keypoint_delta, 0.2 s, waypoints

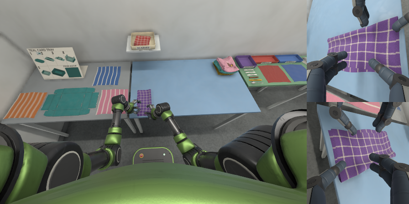R -41 853 378, -43 70 57, 13 -58 81, 47, tips 0 -33 146, 12 31 147, -12 32 147. L -126 849 420, 50 70 50, 2 58 -82, 43, tips 0 31 146, 12 -29 147, -12 -30 147. Base. Camera 1673, 0 88 48, 100 0 0

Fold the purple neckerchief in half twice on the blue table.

R510502491493502489484496497t500498500i500502500m500501500 L499504465502500498501494505t500502500i500498500m500499500 B500500500
